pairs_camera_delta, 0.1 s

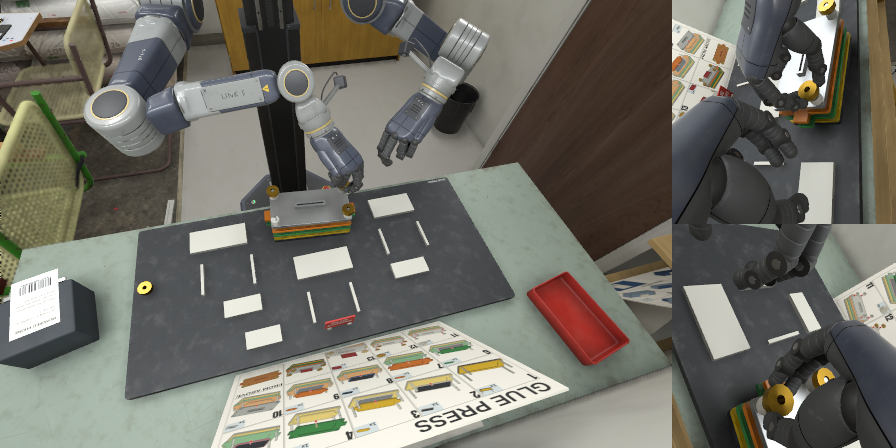R 16 -96 705, -5 53 85, 79 54 -29, 19, tips 14 30 123, 24 64 125, 7 64 125, -10 43 56, -22 42 51. L 130 -159 695, -6 54 84, 71 -57 41, 31, tips 15 -24 124, 24 -70 125, 7 -70 125, -10 -40 66, -21 -39 60. Base. Camera 654, 5 -53 -84

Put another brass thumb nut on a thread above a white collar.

R: position x=+0 y=+1 z=+1 rotation rx=-1.4 ry=+12.4 rz=+19.6 grip=-15 thumb thumb_x=+2 thumb_y=+17 thumb_z=-6 index index_x=-1 index_y=-9 index_z=-3 middle middle_x=+0 middle_y=-9 middle_z=-4 ring ring_x=+0 ring_y=+0 ring_z=+0 little little_x=+0 little_y=+0 little_z=+0 | L: position x=+0 y=+0 z=+0 grip=+1 thumb thumb_x=+0 thumb_y=+0 thumb_z=+0 index index_x=+0 index_y=+0 index_z=+0 middle middle_x=+0 middle_y=+0 middle_z=+0 ring ring_x=+0 ring_y=+0 ring_z=+0 little little_x=+0 little_y=+0 little_z=+0 | base forward=+0 left=+0 turn_left=+0.0
